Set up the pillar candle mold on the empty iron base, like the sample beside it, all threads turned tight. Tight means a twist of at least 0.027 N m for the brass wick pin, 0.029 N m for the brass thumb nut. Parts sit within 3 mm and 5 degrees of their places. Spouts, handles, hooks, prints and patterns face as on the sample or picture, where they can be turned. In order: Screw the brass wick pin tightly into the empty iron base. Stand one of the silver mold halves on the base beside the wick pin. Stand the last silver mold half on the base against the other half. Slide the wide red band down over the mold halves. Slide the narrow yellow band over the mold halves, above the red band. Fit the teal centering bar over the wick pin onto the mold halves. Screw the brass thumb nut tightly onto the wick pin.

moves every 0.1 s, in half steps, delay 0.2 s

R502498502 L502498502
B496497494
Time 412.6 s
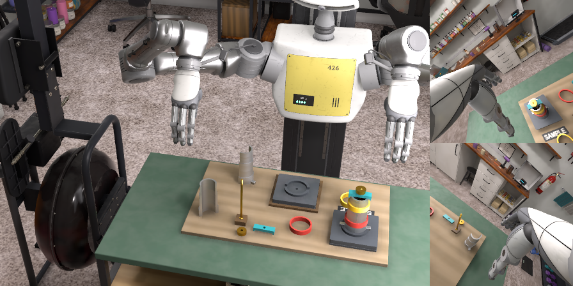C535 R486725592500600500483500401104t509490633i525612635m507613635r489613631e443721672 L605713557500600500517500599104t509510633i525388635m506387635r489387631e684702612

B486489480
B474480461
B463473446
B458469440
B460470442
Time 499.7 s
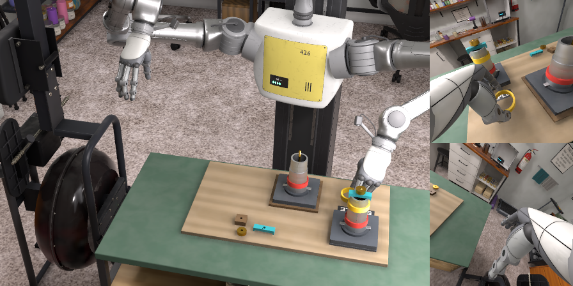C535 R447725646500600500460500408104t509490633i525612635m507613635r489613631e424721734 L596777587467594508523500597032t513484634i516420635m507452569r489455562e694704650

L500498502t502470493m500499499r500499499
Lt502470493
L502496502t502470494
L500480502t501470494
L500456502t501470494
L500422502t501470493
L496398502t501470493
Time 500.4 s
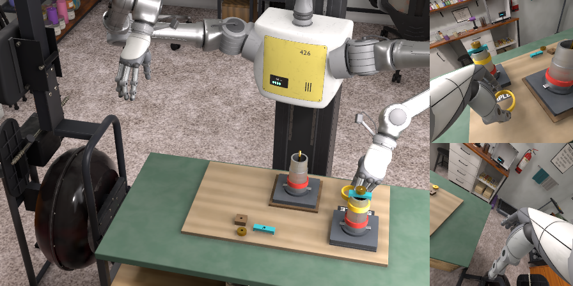C535 R447725646500600500460500408104t509490633i525612635m507613635r489613631e424721734 L596775587466594508523500597032t513484634i516420635m507451567r489454560e695703651

L479388508t501470493e487460507
L457394515t501470493
L430416521t501470494
L410440526t501470494
L396456529502500500500t501470493
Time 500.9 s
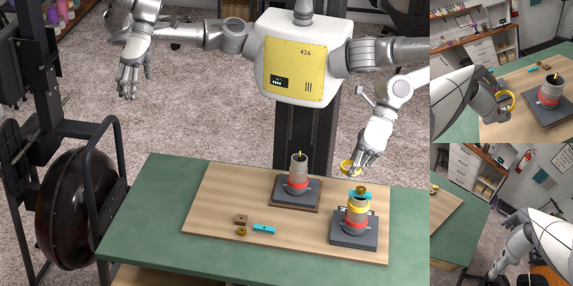C535 R447725647500600500460500408104t509490633i525612635m507613635r489613631e424721734 L590750589466594507523501597032t513484634i516419635m507451567r489454560e691694652

L393468531t501470493e415450455
L399482531t501470493e413454459
L412496527t501470493e422468464
L448516518t501470493e451490473
L483534508t500470494
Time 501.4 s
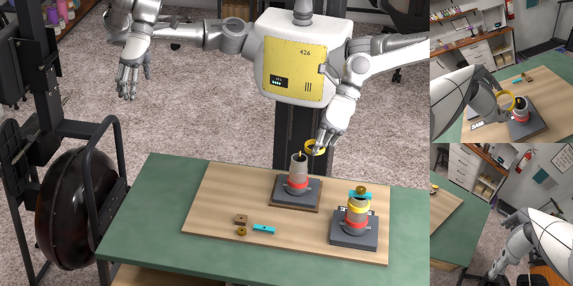C535 R447725646500600500460500408104t509490633i525612635m507613635r489613631e424721734 L564741596467594508523499597032t513484634i516419635m507451567r489454560e671683642

L502540502t500471494
L506534499t500470493
L504518500t500470493
L502506502t500470493
Lt500470493
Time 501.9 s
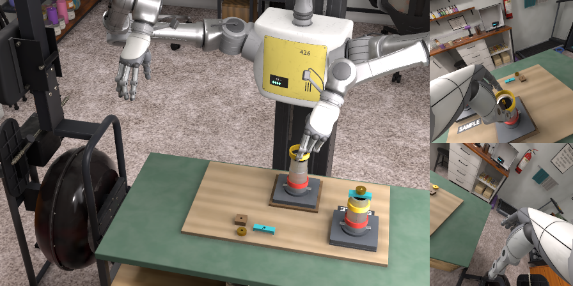C535 R447725646500600500460500408104t509490633i525612635m507613635r489613631e424721734 L559749597467594508523499597032t513484634i516420635m507451567r489454560e669685638

Lt500470493
Lt500470493
Lt500470493
Lt500470493
L502498500t500470493
Lt500470493
L502498502t500470493i504529492
Lt499470493
